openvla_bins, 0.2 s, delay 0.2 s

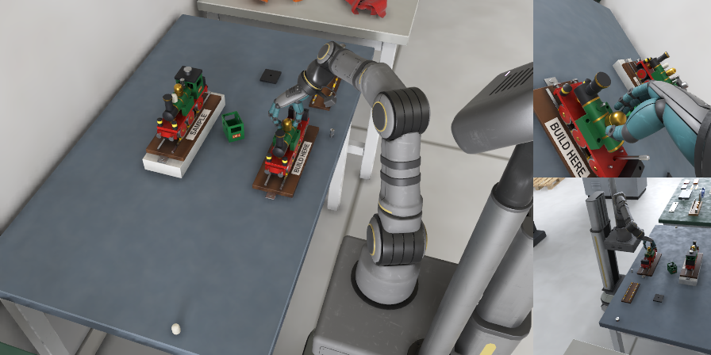R 52 -139 1381, 1 67 74, -100 0 1, 27, tips 12 19 105, 20 59 105, 5 60 105. Base. Camera 1061, -1 -68 -74

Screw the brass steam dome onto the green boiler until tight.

128 128 128 128 130 131 57 128 131 128 128 125 128 128 125 128 128 128 128
